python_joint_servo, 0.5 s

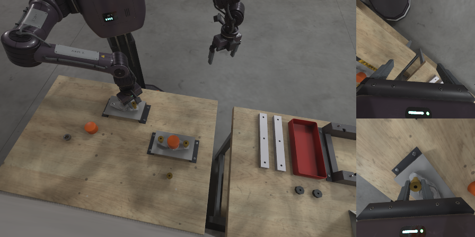R joints 98 24 -115 105 -67 2 -30, 424 -76 89, -1 0 -100, 33 -94 -1, 27. L joints -28 133 21 102 -67 33 128, 470 374 276, 0 0 -100, 0 100 0, 110. Torso joints 804. Base. Camera 973 -83 896, -42 20 -89, 41 91 1
right.servo_j([1.702, 0.425, -2.003, 1.830, -1.174, 0.031, -0.527])
right.gripper.move(0.027)
left.servo_j([-0.491, 2.321, 0.373, 1.780, -1.172, 0.577, 2.227])
left.gripper.move(0.110)
torso.move(0.804)
base.move(0.000, 0.000, 0.000)

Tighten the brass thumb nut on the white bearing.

right.servo_j([1.614, 0.452, -1.904, 1.810, -1.256, -0.025, 0.487])
right.gripper.move(0.015)
left.servo_j([-0.494, 2.319, 0.371, 1.783, -1.165, 0.571, 2.231])
torso.move(0.808)
